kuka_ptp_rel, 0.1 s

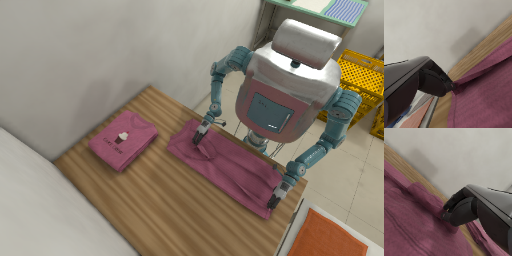R joints -26 36 -18 124 -55 -33 81, 380 -255 850, 60 0 -80, 80 0 60, 0, tips 16 42 123, 21 57 125, 4 56 124. L joints -16 19 -12 116 -35 -25 50, 443 234 843, 60 0 -80, -80 0 -60, 0, tips 18 -45 122, 16 -58 125, 4 -48 122. Torso joints 341. Base. Camera 859 75 1864, -44 -34 -83, -61 79 0

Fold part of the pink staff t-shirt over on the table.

R: GRIP(20.3)
R: SET_thumb({thumb_x -0.5, thumb_y -9.1, thumb_z 1.5})
R: SET_index({index_x 0.3, index_y 7.6, index_z 1.0})
R: SET_middle({middle_x 0.0, middle_y 5.2, middle_z 0.6})
L: GRIP(11.7)
L: SET_thumb({thumb_x -1.3, thumb_y 14.5, thumb_z 3.1})
L: SET_index({index_x -0.6, index_y -11.6, index_z 2.1})
L: SET_middle({middle_x 0.0, middle_y -5.8, middle_z 1.0})
